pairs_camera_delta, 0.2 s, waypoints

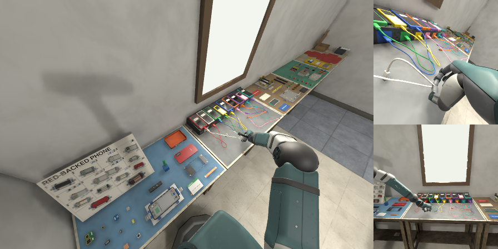R 424 110 943, -18 52 84, 61 -61 51, 0, tips 18 39 106, 21 48 107, 6 45 63. Base. Head 52 50. Camera 825, 0 -64 -77

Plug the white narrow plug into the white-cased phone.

position x=-4 y=+6 z=+12 rotation rx=+3.0 ry=+0.6 rz=+5.8 thumb thumb_x=+3 thumb_y=+24 thumb_z=-17 index index_x=+4 index_y=-21 index_z=-19 middle middle_x=+0 middle_y=+0 middle_z=+1 | base forward=+0 left=+0 turn_left=+0.0
